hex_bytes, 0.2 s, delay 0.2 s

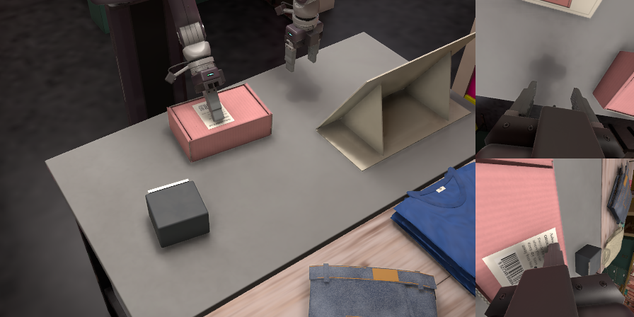R -64 937 1095, 29 76 -58, 34 -65 -68, 0. L 170 908 1295, -1 100 0, -83 -1 -56, 70. Base. Camera 1029, -1 71 71, 100 1 0

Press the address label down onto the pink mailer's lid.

7957B66CD800800800A1A7FB8007FD80080080041C800800800
